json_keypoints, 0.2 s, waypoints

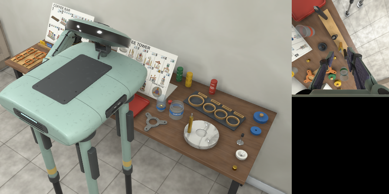R 404 425 205, 1 -1 -100, -86 50 -1, 38. Base. Camera -608 -697 1253, 63 40 -66, 55 -83 2
{"arm": {"points": [403.8, 426.7, 324.8, 429.7, 410.4, 205.2, 379.3, 439.7, 204.5]}, "base": [0.0, 0.0, 0.000]}

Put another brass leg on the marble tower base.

{"arm": {"points": [404.6, 429.0, 307.4, 430.3, 413.7, 187.5, 379.9, 443.0, 187.2]}, "base": [-0.6, 0.1, 0.000]}
